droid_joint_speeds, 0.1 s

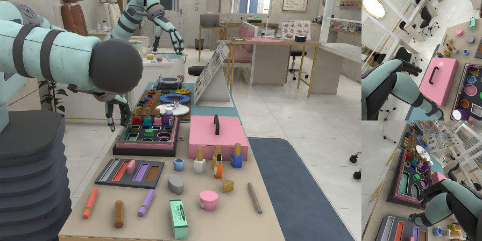R joints 80 42 -88 131 57 -76 95, 339 10 122, 0 0 -100, 70 72 0, 31, tips 12 17 105, 18 63 105, 4 60 105. L joints 55 37 -3 102 112 -133 44, 516 205 309, 0 0 -100, -71 71 0, 81, tips 13 10 103, 18 -89 104, 3 -90 105. Torso joints 291. Base. Camera 331 -881 466, 20 91 -35, 98 -21 2

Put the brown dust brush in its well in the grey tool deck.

[0.00, 0.00, 0.00, 0.00, 0.00, 0.00, 0.00, 0.00, 0.009, -0.121, -0.063, 0.000, 0.169, -0.087, 0.008, 0.168, -0.057, 0.00, 0.00, 0.00, 0.00, 0.00, 0.00, 0.00, 0.00, 0.000, 0.000, 0.000, 0.000, 0.000, 0.000, 0.000, 0.000, 0.000, 0.000, 0.000, 0.000, 0.00]
